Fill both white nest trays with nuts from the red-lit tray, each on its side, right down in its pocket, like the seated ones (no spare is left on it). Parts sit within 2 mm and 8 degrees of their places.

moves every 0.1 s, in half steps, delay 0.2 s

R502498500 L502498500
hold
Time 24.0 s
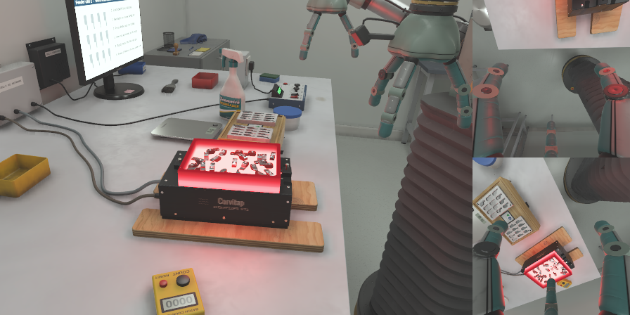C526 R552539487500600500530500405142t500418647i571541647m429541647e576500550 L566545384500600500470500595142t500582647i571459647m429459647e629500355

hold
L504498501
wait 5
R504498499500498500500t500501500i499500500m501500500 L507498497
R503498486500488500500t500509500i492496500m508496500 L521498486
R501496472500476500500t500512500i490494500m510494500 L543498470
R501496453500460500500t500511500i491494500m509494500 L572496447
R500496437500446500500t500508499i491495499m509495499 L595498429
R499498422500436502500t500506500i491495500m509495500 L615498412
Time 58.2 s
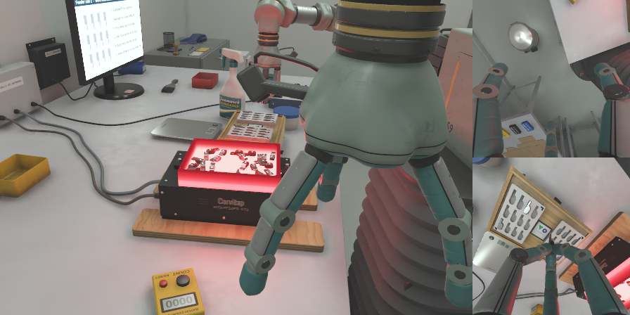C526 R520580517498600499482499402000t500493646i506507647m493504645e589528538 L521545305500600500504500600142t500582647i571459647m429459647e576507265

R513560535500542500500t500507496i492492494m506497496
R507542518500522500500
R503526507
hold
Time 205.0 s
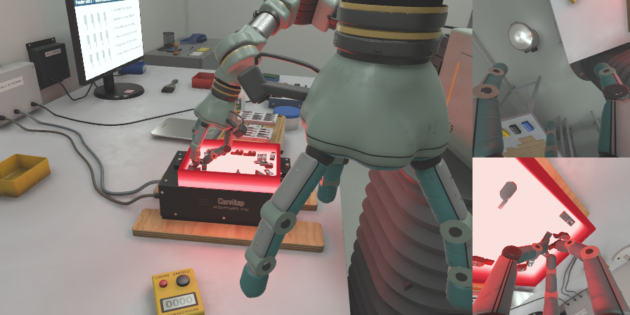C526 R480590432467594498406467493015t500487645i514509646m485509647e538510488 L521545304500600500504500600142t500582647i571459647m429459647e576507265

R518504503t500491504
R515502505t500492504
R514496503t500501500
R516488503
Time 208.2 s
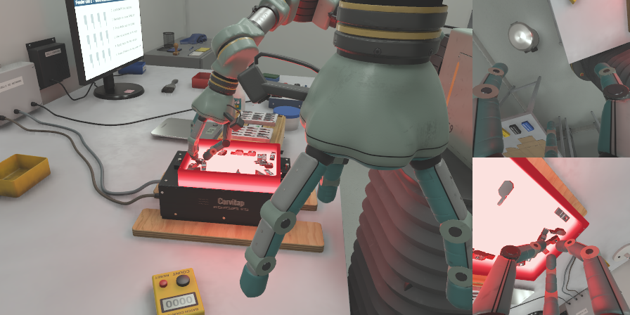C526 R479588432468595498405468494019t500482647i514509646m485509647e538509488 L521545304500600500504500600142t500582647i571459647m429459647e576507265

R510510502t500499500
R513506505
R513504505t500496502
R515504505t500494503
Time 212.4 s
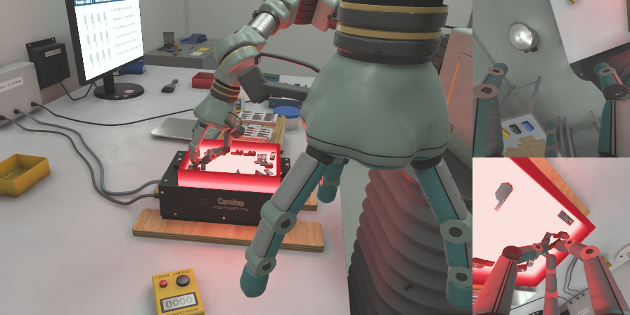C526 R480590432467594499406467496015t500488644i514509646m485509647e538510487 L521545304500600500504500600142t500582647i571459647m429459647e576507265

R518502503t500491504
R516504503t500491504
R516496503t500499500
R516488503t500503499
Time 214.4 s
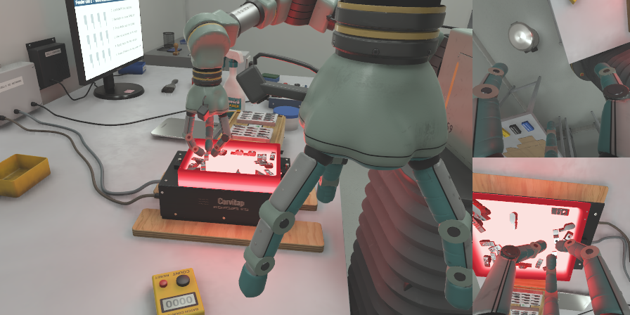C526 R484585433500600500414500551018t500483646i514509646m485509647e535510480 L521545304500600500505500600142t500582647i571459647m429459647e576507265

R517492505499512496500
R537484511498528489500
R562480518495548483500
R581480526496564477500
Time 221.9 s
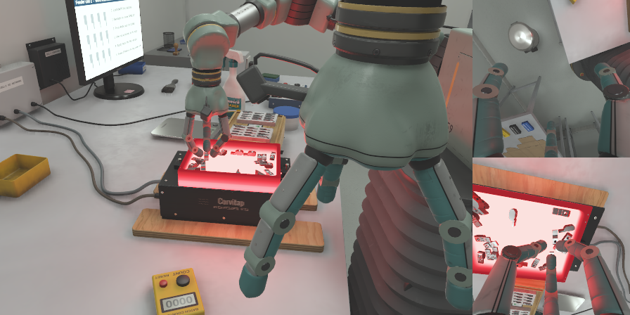C526 R483586433498600500409499542018t500483647i514509646m485509647e535510480 L521545304500600500504500600142t500582647i571459647m429459647e576507265

R486494499508430544500e517484530
R486498497512428545500
R490512498510446534500
R496526499
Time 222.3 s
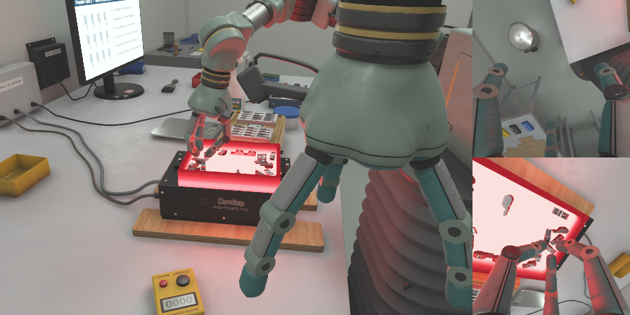C526 R480585433479598499403479511018t500483647i514509646m485509647e537508485 L521545304500600500504500600142t500582647i571459647m429459647e576507265

R500532500
R502528502500496502500
R506516503
R511510504
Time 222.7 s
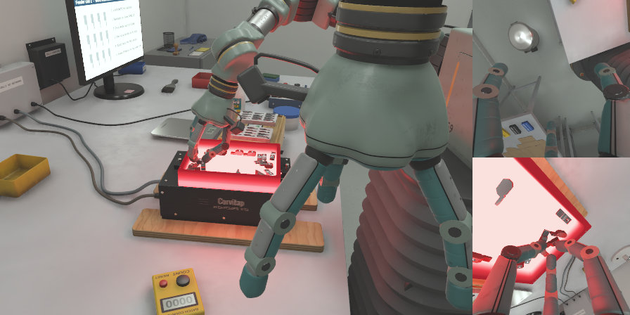C526 R479589432468595497406468492018t500483647i514509646m485509647e538508487 L521545304500600500504500600142t500582647i571459647m429459647e576507265

R513506505t500497501
R513506505t500495502
R515504505t500493502
R516504503t500492503
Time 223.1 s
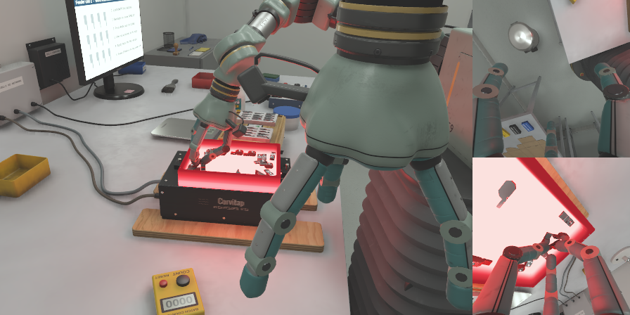C526 R480590432467594497406467491015t500488645i514509646m485509647e538509488 L521545304500600500504500600142t500582647i571459647m429459647e576507265

R518502503t500491503
R516502503t500491504
R516496503t500498501
R516490503t500502499
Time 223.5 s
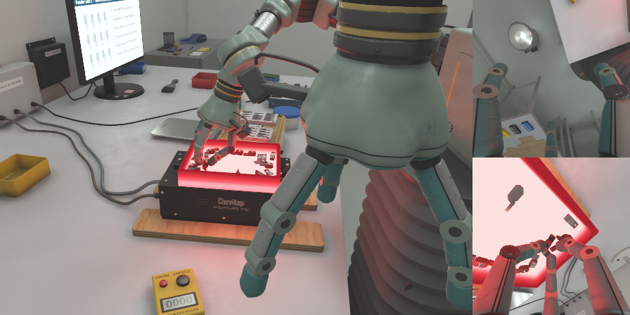C526 R482591432468595497406468492019t500481647i514509646m485509647e538509489 L521545304500600500504500600142t500582647i571459647m429459647e576507265

R514478503t500504499
R511466504500502500500t500503499
R507452504499508496500
R504444503496516489500
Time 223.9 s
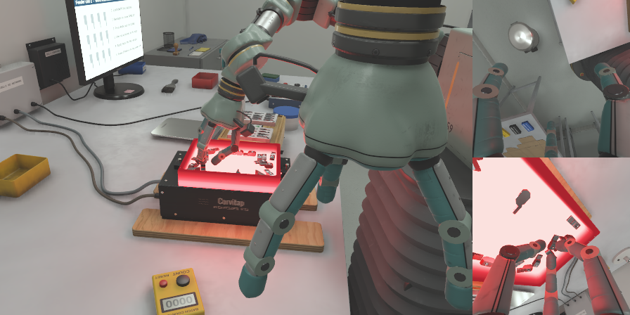C526 R484589433468595497406468492019t500482647i514509646m485509647e539508489 L521545304500600500505500600142t500582647i571459647m429459647e576507265

R498446502492536478500
R496458501490556467500
R496480501490568459500
R496502499494568460500
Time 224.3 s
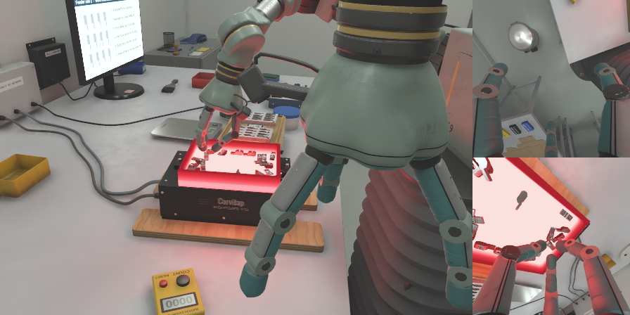C526 R484581433474597498403474504018t500483647i514509646m485509647e540504489 L521545304500600500504500600142t500582647i571459647m429459647e576507265

R496520499496556467500
R498530500499542475500
R502528502499526485500
R504520503
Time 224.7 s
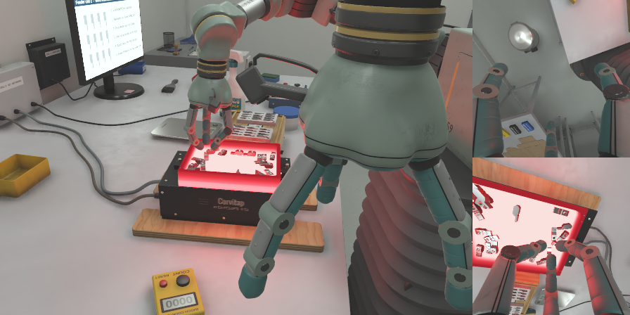C526 R484582433495600500408496539018t500483647i514509646m485509647e537506482 L521545304500600500504500600142t500582647i571459647m429459647e576507265

R504510503500506498500
R502504502
hold
hold
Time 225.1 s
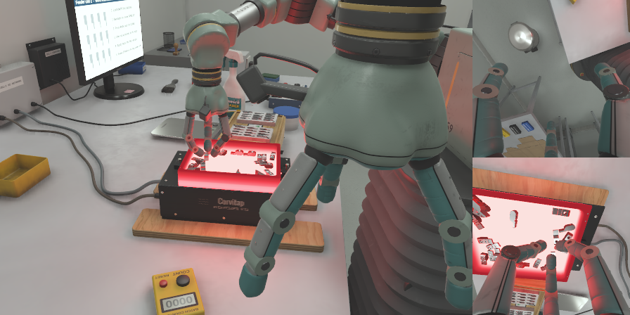C526 R484585433500600500412500547018t500483647i514509646m485509647e535509479 L521545304500600500505500600142t500582647i571459647m429459647e576507265

hold
hold
R500496502498488508500
R498496502499472516500
R492496500501454527500
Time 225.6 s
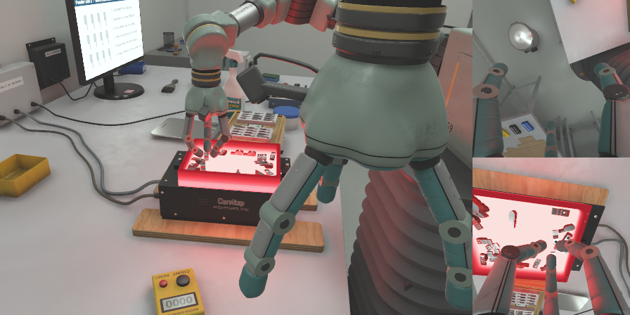C526 R483586433500600500412500547018t500483647i514509646m485509647e535509479 L521545304500600500504500600142t500582647i571459647m429459647e576507265

R490496500503438535500
R486496499508428542500
R486498499512424545500
R488512498510444534500
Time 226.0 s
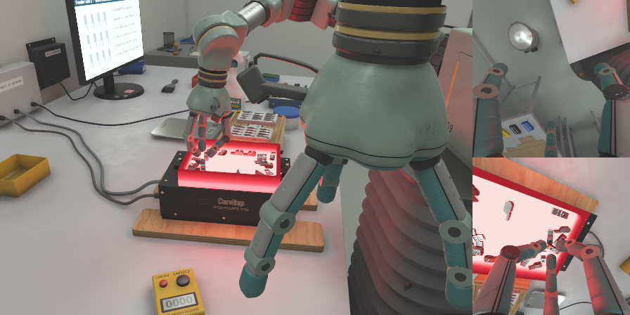C526 R481585433485599499404486523018t500483647i514509646m485509647e536508483 L521545304500600500504500600142t500582647i571459647m429459647e576507265

R494524499506468520500
R500530500
R502528502
R506518501500498502500
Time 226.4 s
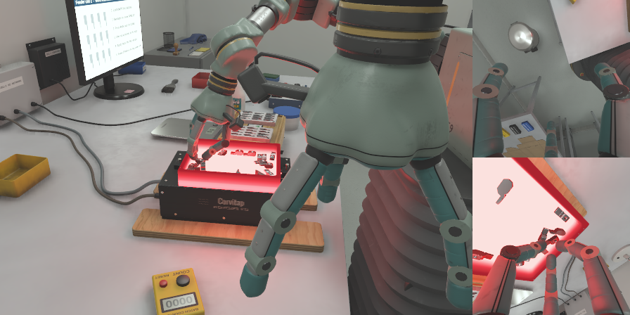C526 R479588432468595498405468493018t500483647i514509646m485509647e538508487 L521545304500600500504500600142t500582647i571459647m429459647e576507265

R512510502
R513506505
R515504505t500495502
R515504505t500493503
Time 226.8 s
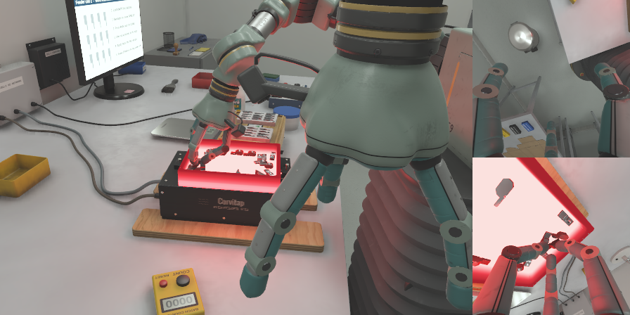C526 R479590432467594497406467491015t500487645i514509646m485509647e538509487 L521545304500600500504500600142t500582647i571459647m429459647e576507265

R518502503
R518504503t500491504
R516502503t500491504
R514496503t500499500
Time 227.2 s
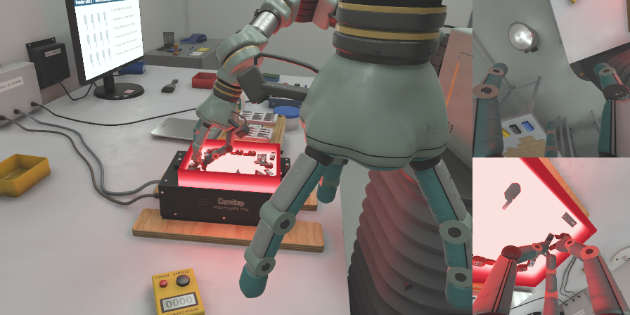C526 R481590432467594497406467491017t500484646i514509646m485509647e538509488 L521545304500600500504500600142t500582647i571459647m429459647e576507265

R516488503t500503499
R514478503
R511466504500502500500
R507454504497508495500
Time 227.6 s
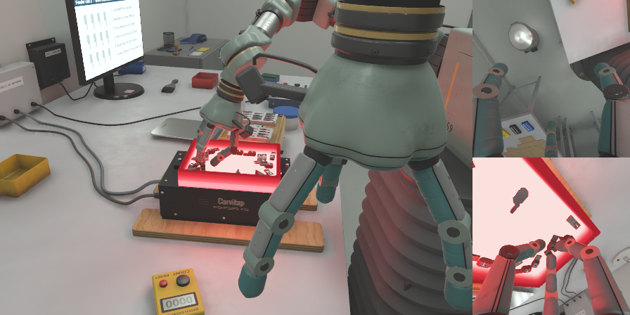C526 R483590433467594497406467491019t500481647i514509646m485509647e539509489 L521545304500600500505500600142t500582647i571459647m429459647e576507265

R504448503494518489500
R498452502492538476500
R496462501490556466500
R496482501492566460500
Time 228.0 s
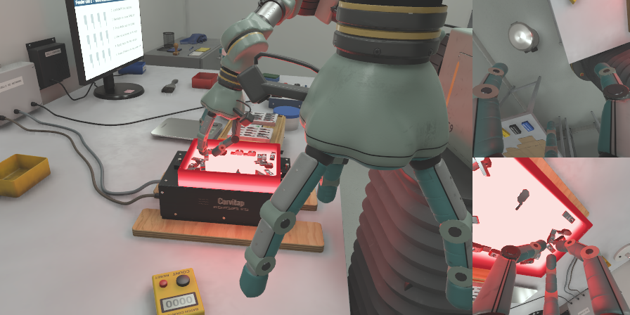C526 R484584433470596497405470498018t500482647i514509646m485509647e540505490 L521545304500600500504500600142t500582647i571459647m429459647e576507265

R496502499494566460500
R498518500496556467500
R498524500499542475500
R502524502499526485500
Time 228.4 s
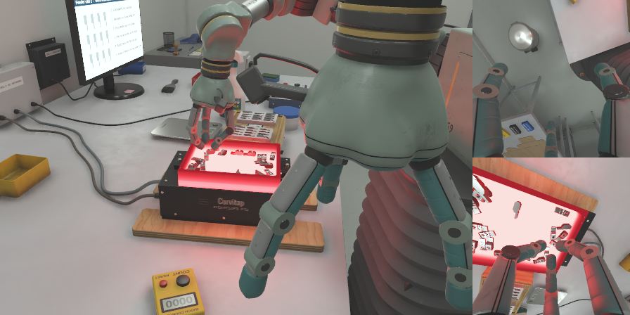C526 R484581433491600500406492532018t500483647i514509646m485509647e538505483 L521545304500600500504500600142t500582647i571459647m429459647e576507265

R502516502499514494500
hold
R502504502
R502500502
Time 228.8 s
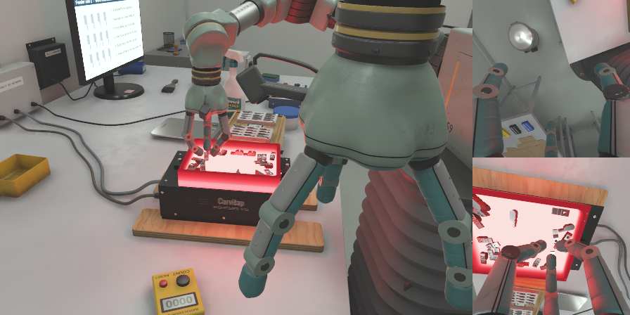C526 R484585433500600500411500546018t500483647i514509646m485509647e535509479 L521545304500600500505500600142t500582647i571459647m429459647e576507265

R502498502500500500500
hold
hold
R500498502500488508500
R498496502501474516500
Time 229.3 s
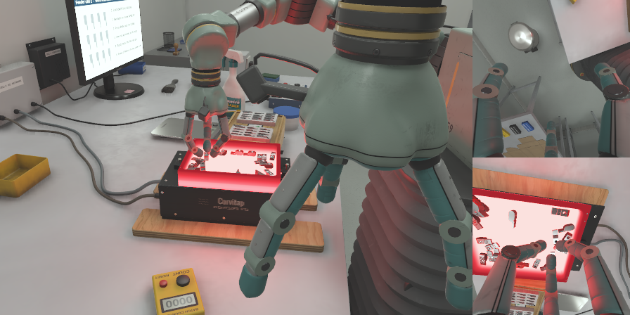C526 R483586433500600500412500547018t500483647i514509646m485509647e535509479 L521545304500600500504500600142t500582647i571459647m429459647e576507265

R492496500501456527500
R490496498503442535500
R486496497508430542500
R486498497512426545500
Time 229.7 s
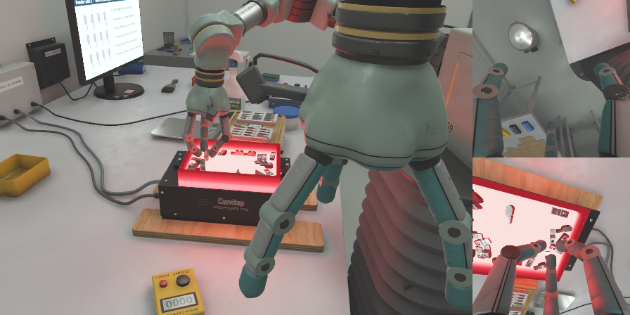C526 R482585433490600500406491533018t500483647i514509646m485509647e536508481 L521545304500600500504500600142t500582647i571459647m429459647e576507265

R490510498510444534500
R496524499
R500532500
R502528502
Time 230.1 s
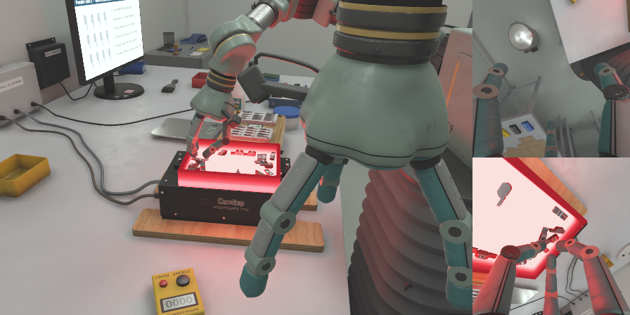C526 R479586432469595498405469496018t500483647i514509646m485509647e538507486 L521545304500600500504500600142t500582647i571459647m429459647e576507265

R506518503
R512510502
R513508505
R513506505
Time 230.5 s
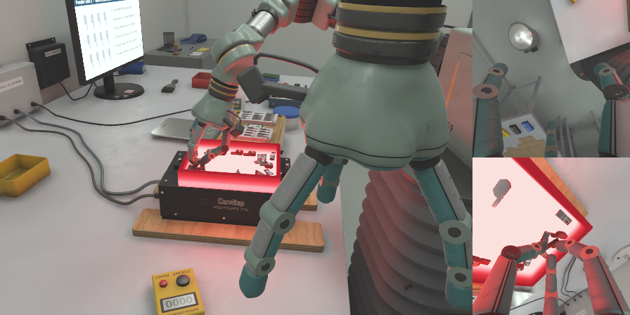C526 R479590432467595497406467493016t500486645i514509646m485509647e538509487 L521545304500600500504500600142t500582647i571459647m429459647e576507265

R515504505t500494503
R518502503t500492503
R518502503t500491504
R516502503t500490504
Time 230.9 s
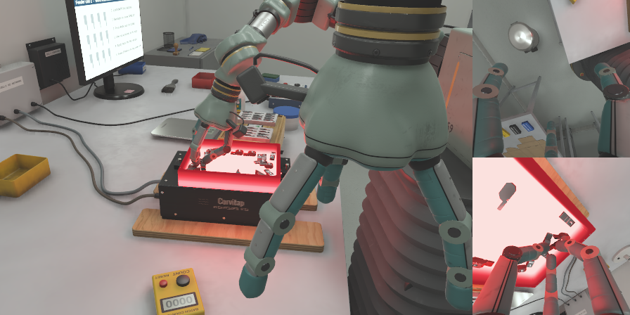C526 R480590432467594497406467493015t500488644i514509646m485509647e538509488 L521545304500600500504500600142t500582647i571459647m429459647e576507265

R516498503t500498501
R516490503t500502499
R514478503t500504498
R512466502500502500500t500503499
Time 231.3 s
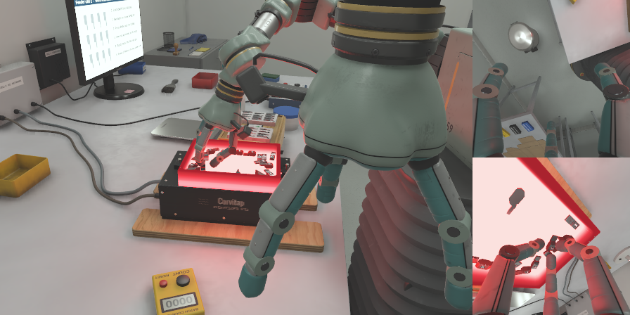C526 R483591432468595497406468494020t500479648i514509646m485509647e538509489 L521545304500600500505500600142t500582647i571459647m429459647e576507265

R507454504499508496500
R504446503496518489500
R498452502492538478500
R496462501488556467500
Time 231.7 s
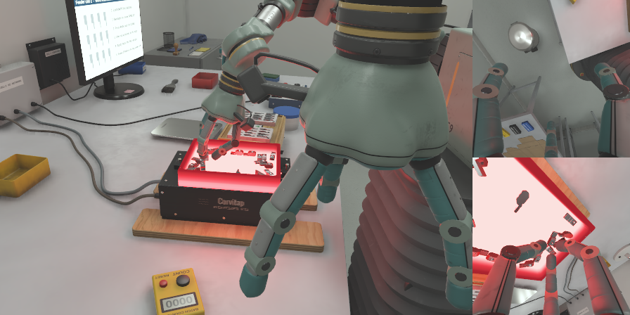C526 R484586433469595498405469496018t500483647i514509646m485509647e540506489 L521545304500600500504500600142t500582647i571459647m429459647e576507265

R496484501489566461500
R496502501492566460500
R498518500496554467500
R498524500499542475500
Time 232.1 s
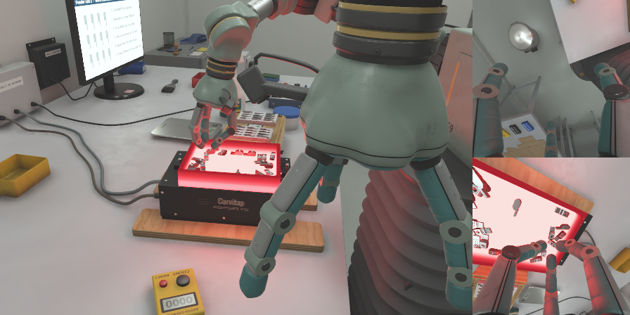C526 R484581433485599499405486526018t500483647i514509646m485509647e539504485 L521545304500600500504500600142t500582647i571459647m429459647e576507265

R502524500499526485500
R502516502500514492500
hold
hold
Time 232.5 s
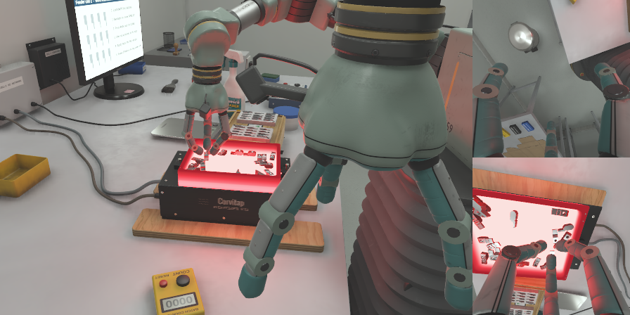C526 R483585433499600500412499547018t500483647i514509646m485509647e535508480 L521545304500600500505500600142t500582647i571459647m429459647e576507265

R502500502
hold
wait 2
R500496502500486508500
R496496501499470516500
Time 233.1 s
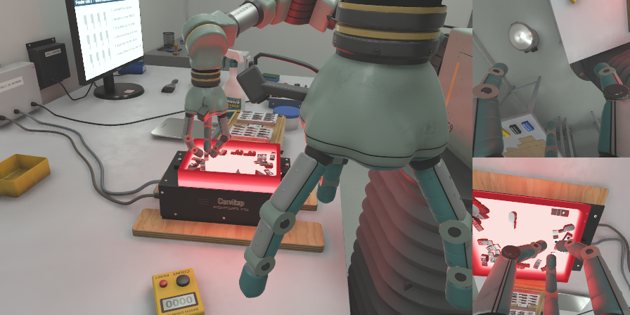C526 R483586433500600500413500549018t500483647i514509646m485509647e535509479 L521545304500600500504500600142t500582647i571459647m429459647e576507265

R492496500501450529500
R490496500501432535500
R486496499508420544500
R486498499512416545500
